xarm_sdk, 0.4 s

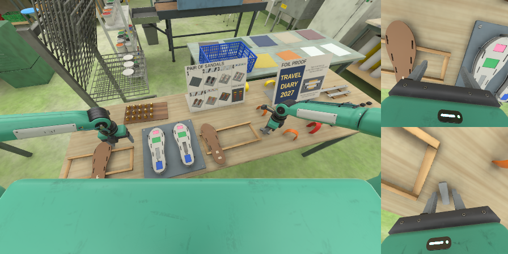R 552 -482 818, 0 1 -100, 81 -58 -1, 38. L 424 358 902, 0 0 -100, 23 -97 0, 86. Base. Head 0 57. Camera 125 0 1508, 55 0 -84, 0 -100 0
right.set_servo_cartesian([552.5, -482.0, 817.9, -179.5, -0.2, 54.4])
right.set_gripper_position(294)
left.set_servo_cartesian([423.6, 357.7, 901.7, -179.9, 0.0, 13.4])
left.set_gripper_position(666)
base.move(0.0, 0.0, 0.0)
head.move(0.0, 56.8)

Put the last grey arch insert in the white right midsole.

right.set_servo_cartesian([552.4, -481.6, 818.1, -179.5, -0.2, 54.4])
right.set_gripper_position(116)
left.set_servo_cartesian([423.6, 357.6, 901.8, -180.0, 0.0, 13.4])
base.move(0.1, -0.1, 0.0)
